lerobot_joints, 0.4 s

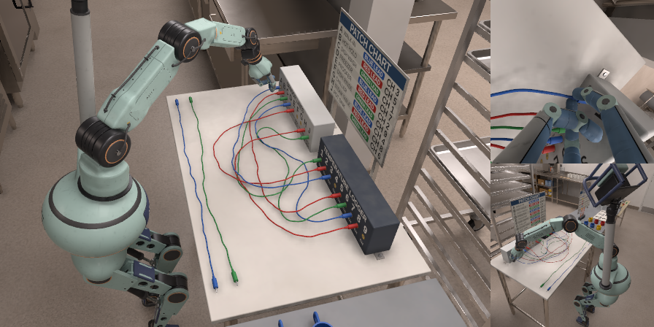R joints -37 44 65 -29 46 53, 590 380 53, 42 0 -91, 91 0 42, 15, tips 0 28 100, 9 4 148, -9 4 148. Torso joints 222. Base. Camera 131 -1050 1037, 18 71 -68, 97 -24 0
{"j1.pos": -37.3, "j2.pos": 44.3, "j3.pos": 64.9, "j4.pos": -28.9, "j5.pos": 45.6, "j6.pos": 53.2, "grip.pos": 11, "thumb_x.pos": 0.0, "thumb_y.pos": 28.2, "thumb_z.pos": 100.2, "index_x.pos": 8.7, "index_y.pos": 3.9, "index_z.pos": 147.8, "middle_x.pos": -8.6, "middle_y.pos": 4.0, "middle_z.pos": 147.7, "t1.pos": 222.5, "forward.pos": 0.0, "left.pos": 0.0, "turn_left.pos": 0.0}

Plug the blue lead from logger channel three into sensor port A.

{"j1.pos": -37.0, "j2.pos": 45.3, "j3.pos": 62.3, "j4.pos": -28.0, "j5.pos": 46.9, "j6.pos": 51.8, "grip.pos": 8, "thumb_x.pos": 0.0, "thumb_y.pos": 28.1, "thumb_z.pos": 100.2, "index_x.pos": -6.2, "index_y.pos": 3.1, "index_z.pos": 140.6, "middle_x.pos": 6.2, "middle_y.pos": 2.3, "middle_z.pos": 140.3, "t1.pos": 222.5, "forward.pos": 0.0, "left.pos": 0.0, "turn_left.pos": 0.0}
